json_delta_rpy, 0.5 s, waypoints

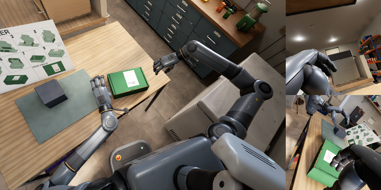R 527 -243 977, 2 11 -99, 13 99 11, 50, tips 17 13 124, 27 80 125, 6 80 125, -16 80 121. L 527 107 996, 84 -21 -50, -55 -27 -79, 50, tips 16 -13 124, 27 -80 125, 6 -80 125, -16 -80 121. Base. Camera 172 162 1645, 32 -32 -89, -35 -91 20

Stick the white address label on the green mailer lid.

{"right": {"position": {"x": 0.2, "y": 0.0, "z": -0.3}, "thumb": {"thumb_x": 0.1, "thumb_y": -0.2, "thumb_z": 0.0}, "index": {"index_x": -0.3, "index_y": 0.0, "index_z": 0.1}, "middle": {"middle_x": 0.0, "middle_y": 0.1, "middle_z": 0.0}, "ring": {"ring_x": 0.0, "ring_y": 0.2, "ring_z": 0.0}}, "left": {"position": {"x": -3.4, "y": -0.4, "z": 1.5}, "thumb": {"thumb_x": 0.1, "thumb_y": -0.7, "thumb_z": 0.0}, "index": {"index_x": -0.1, "index_y": -0.1, "index_z": 0.0}, "ring": {"ring_x": 0.1, "ring_y": -0.2, "ring_z": 0.0}}, "base": {"forward": 0.1, "left": 0.0, "turn_left": 0.0}}
